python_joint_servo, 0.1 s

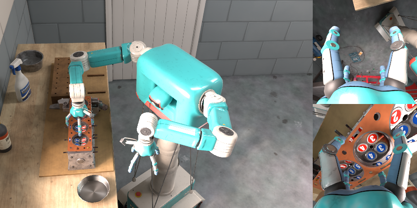R joints 69 48 -56 98 81 -97 94, 478 -195 151, 3 3 -100, 84 -54 1, 103, tips 0 -60 124, 78 0 120, 0 57 124, -77 0 122. L joints 98 68 -74 97 -71 98 -39, 460 278 311, 0 0 -100, 0 -100 0, 126, tips 0 73 123, 73 0 123, 0 -73 123, -73 0 123. Torso joints 497. Base. Camera 1070 910 1441, -52 -52 -68, -75 66 8
right.servo_j([1.199, 0.834, -0.970, 1.717, 1.421, -1.696, 1.634])
right.gripper.move(0.103)
right.move_thumb(0.000, -0.060, 0.124)
right.move_index(0.078, 0.000, 0.120)
right.move_middle(0.000, 0.057, 0.124)
right.move_ring(-0.077, 0.000, 0.122)
left.servo_j([1.704, 1.192, -1.285, 1.689, -1.239, 1.710, -0.683])
left.gripper.move(0.126)
left.move_thumb(0.000, 0.073, 0.123)
left.move_index(0.073, 0.000, 0.123)
left.move_middle(0.000, -0.073, 0.123)
left.move_ring(-0.073, 0.000, 0.123)
torso.move(0.497)
base.move(0.000, 0.000, 0.000)

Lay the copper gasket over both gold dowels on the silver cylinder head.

right.gripper.move(0.106)
right.move_thumb(0.000, -0.062, 0.124)
right.move_index(0.077, 0.000, 0.120)
right.move_middle(0.000, 0.059, 0.124)
left.servo_j([1.704, 1.193, -1.285, 1.690, -1.239, 1.710, -0.683])
